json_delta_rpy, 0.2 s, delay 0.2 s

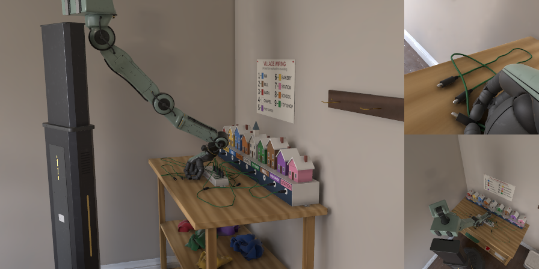R 448 -190 -4, -30 2 -95, 4 100 0, 0, tips 23 46 126, 25 71 128, 8 53 83, -13 49 74. Base. Camera -1096 -1793 613, 70 69 -17, 70 -71 -2

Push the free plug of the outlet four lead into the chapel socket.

{"arm": {"position": {"x": -0.3, "y": 0.0, "z": 7.5}, "thumb": {"thumb_x": 0.7, "thumb_y": 1.5, "thumb_z": -0.7}, "index": {"index_x": -0.4, "index_y": -1.0, "index_z": -0.7}, "middle": {"middle_x": 0.0, "middle_y": 0.0, "middle_z": -1.2}, "ring": {"ring_x": 0.0, "ring_y": 0.3, "ring_z": -1.7}}}
